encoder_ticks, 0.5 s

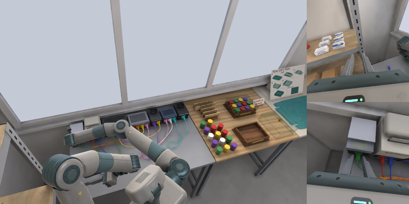R joints 90 3 -103 59 -115 78 -89, 837 -48 57, 45 -26 -86, -50 -87 0, 32. L joints 152 -2 -103 135 -62 105 -20, 381 120 383, 58 68 -44, 74 -67 -6, 30. Torso joints 635. Base. Camera -119 228 1348, 45 -54 -71, -75 -66 3
3073,2085,872,2716,740,2931,1041,32,3778,2022,874,3580,1337,3241,1819,30,635,0,0,2048

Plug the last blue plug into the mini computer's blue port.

3128,2203,908,3030,796,2896,889,32,3778,2022,873,3580,1336,3241,1818,30,635,0,0,2048
